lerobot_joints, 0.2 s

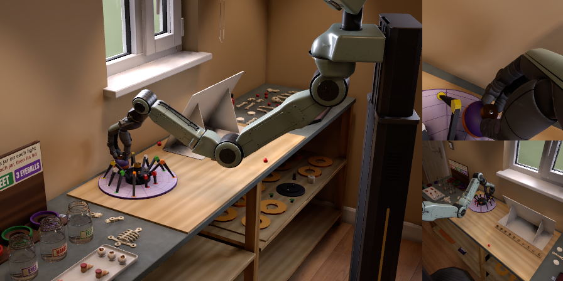R joints 10 45 77 -16 -89 24, 805 -162 92, 0 1 -100, 79 -61 0, 18, tips 17 37 148, 32 74 149, 8 75 149, -13 52 68. Torso joints 479. Base. Camera 281 1857 979, 9 -92 -37, -100 -10 1
{"j1.pos": 9.6, "j2.pos": 45.1, "j3.pos": 76.9, "j4.pos": -16.1, "j5.pos": -88.5, "j6.pos": 23.7, "grip.pos": 15, "thumb_x.pos": 17.2, "thumb_y.pos": 37.4, "thumb_z.pos": 148.0, "index_x.pos": 31.8, "index_y.pos": 73.5, "index_z.pos": 149.5, "middle_x.pos": 8.5, "middle_y.pos": 74.8, "middle_z.pos": 149.0, "ring_x.pos": -13.4, "ring_y.pos": 52.2, "ring_z.pos": 67.6, "t1.pos": 478.6, "forward.pos": 0.0, "left.pos": 0.0, "turn_left.pos": 0.0}

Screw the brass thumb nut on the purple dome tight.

{"j1.pos": 6.2, "j2.pos": 48.4, "j3.pos": 70.0, "j4.pos": -27.9, "j5.pos": -93.1, "j6.pos": 43.2, "grip.pos": 2, "thumb_x.pos": 22.8, "thumb_y.pos": 48.6, "thumb_z.pos": 145.0, "index_x.pos": 30.1, "index_y.pos": 66.5, "index_z.pos": 147.2, "middle_x.pos": 8.1, "middle_y.pos": 70.2, "middle_z.pos": 147.4, "ring_x.pos": -13.4, "ring_y.pos": 51.6, "ring_z.pos": 67.5, "t1.pos": 478.6, "forward.pos": 0.0, "left.pos": 0.0, "turn_left.pos": 0.0}
